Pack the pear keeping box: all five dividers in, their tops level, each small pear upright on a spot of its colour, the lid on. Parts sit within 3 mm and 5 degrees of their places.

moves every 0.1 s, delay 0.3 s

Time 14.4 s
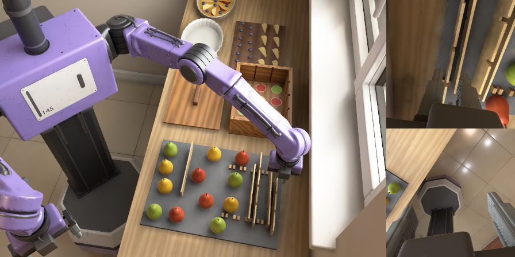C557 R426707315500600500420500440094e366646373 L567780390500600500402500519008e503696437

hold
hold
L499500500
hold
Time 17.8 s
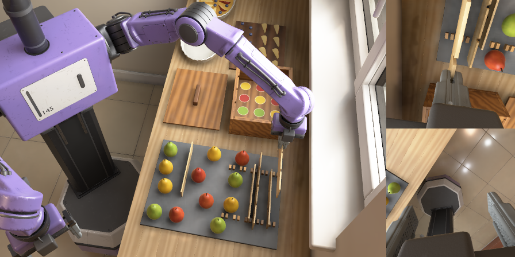C557 R426707315500600500420500440094e366646373 L569760417501600499402501518003e502670454

L505502586
L505503586500499501500
L505504586
L505507583501499500500
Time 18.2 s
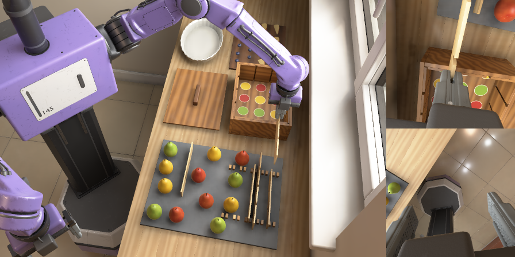C557 R426707315500600500420500440094e366646373 L571761446501600500401501517003e502663470

L504510576501499500500
L504512563
L503512548
L502509531
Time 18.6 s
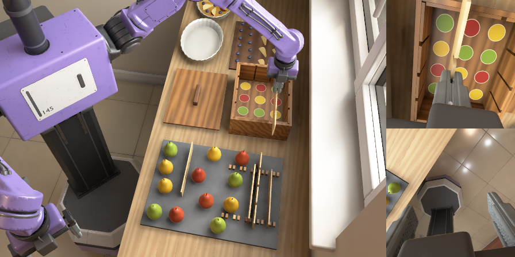C557 R426707315500600500420500440094e366646373 L572763473500600499401500516003e502663486

L501505516
hold
hold
hold
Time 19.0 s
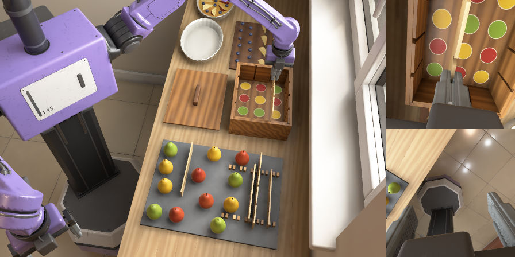C557 R426707315500600500420500440094e366646373 L573766486500600500401500516003e503665492

hold
L500501500501500500500
L500502500502499499500
L500503499
L500503499502500500500
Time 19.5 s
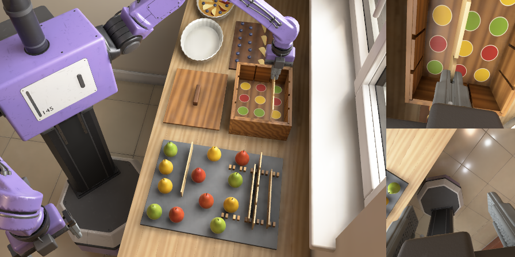C557 R426707315500600500420500440094e366646373 L573766487500600500401500516003e503665492

L500504499501500500500
L500504500
L499504499
L499503498
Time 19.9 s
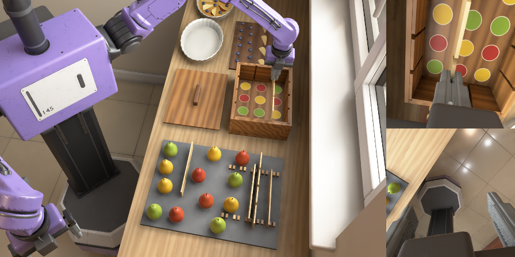C557 R426707315500600500420500440094e366646373 L573767486500600502401500515003e503666490

L499502497
L500502498
L500503499
L500504500499500500500
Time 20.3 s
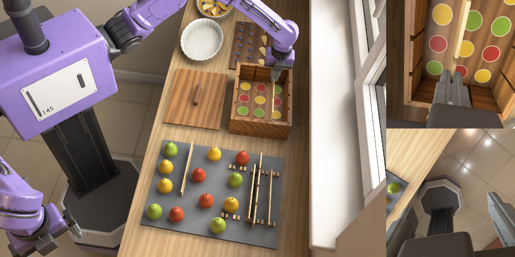C557 R426707315500600500420500440094e366646373 L573769486501600502401500515003e504666490

L500506501498500500500
L500506501
L500505501498500500500
hold
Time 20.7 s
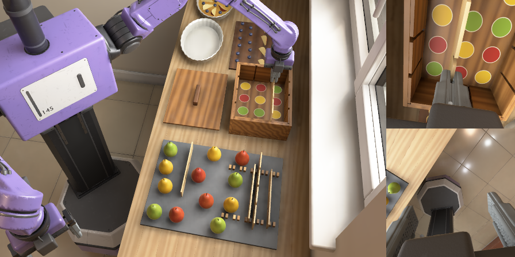C557 R426707315500600500420500440094e366646373 L573770486501600502401500515003e504667490

hold
hold
L500514500
L500528501
